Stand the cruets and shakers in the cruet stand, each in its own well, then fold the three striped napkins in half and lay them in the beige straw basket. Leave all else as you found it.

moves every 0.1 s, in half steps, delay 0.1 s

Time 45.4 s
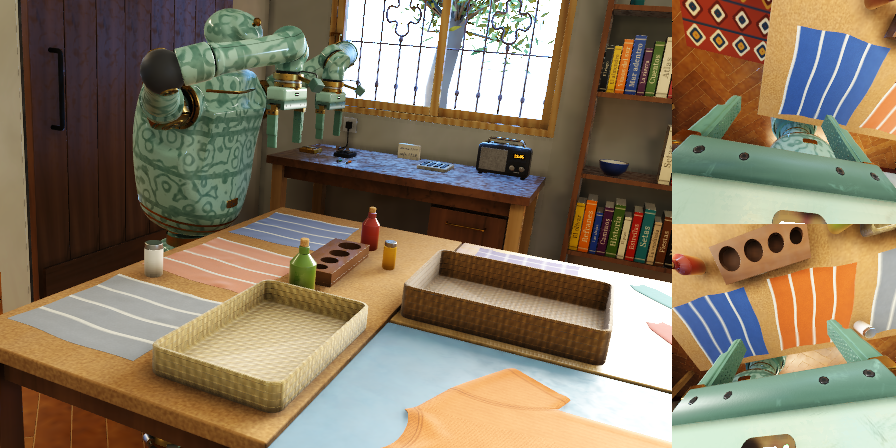C515 R481555620501600499457500410102e419517590 L504561723501600501456501410105e511502796

R581552501494516491500 L503518514500532500500
R593558500493520487492 L504522516500536500496
R597562501491520488500 L504524518500540500500
R597562503491520488493 L504524518500540500495
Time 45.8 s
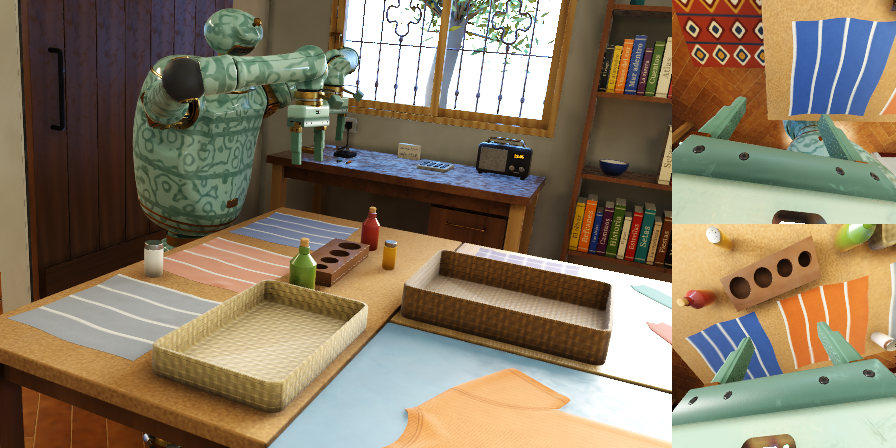C515 R496565621506600494447498415086e428520592 L505565726500600501438501421096e513506798

R597562503491520488500 L504524516500540500500
R597562501490522486492 L504524516500538500495
R597562501490522486500 L504524516500538500500
R599562501490520486492 L504524518500538500496
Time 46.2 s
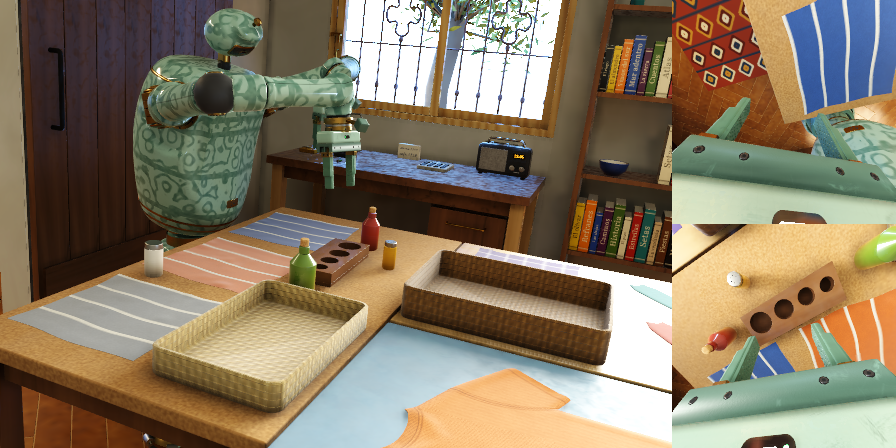C515 R518580621512598485434497425071e447528601 L506571729500600500416501445086e515514802

R599562501490520486500 L504524518500540500500
R595560502491520488493 L504522516500540500495
R585552502491518488500 L502524516500538500500
R570544502493514489500 L502524518500538500496
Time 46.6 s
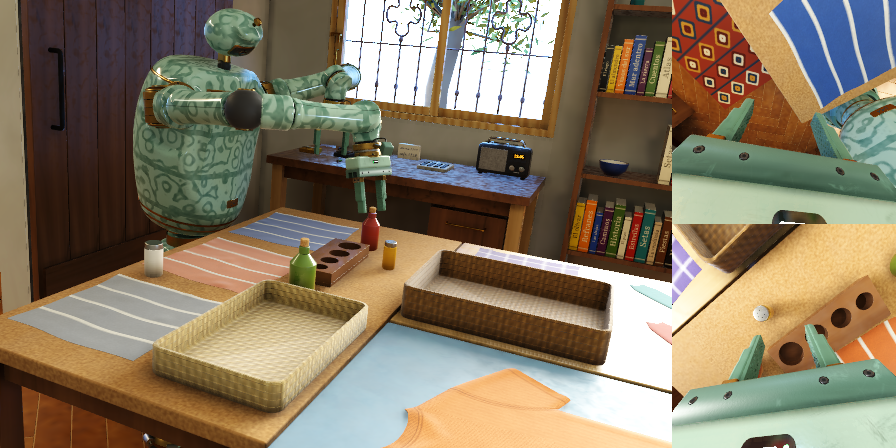C515 R536592621517596478424498435056e458535610 L507575732500600501405501468077e515519804

R551530500496510491500 L504524516500540500500
R533518498497506495500 L504524516500540500495
R516508498497504497500 L502524516500538500500
L502522516498538500496
